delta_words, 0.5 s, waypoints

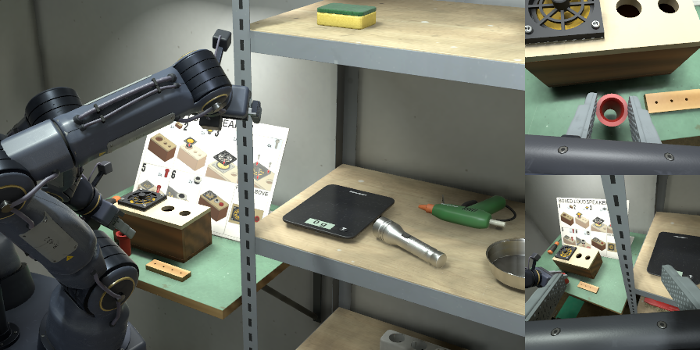R -77 396 1215, 6 50 87, 99 9 -13, 110. L -339 790 1555, 45 76 47, 72 0 -69, 35. Base. Camera 876, -1 39 92, 100 2 0

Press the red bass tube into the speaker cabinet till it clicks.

R left 1 tipaway 0 L right 66 up 111 away 25 cw 3 close 9 B500500500
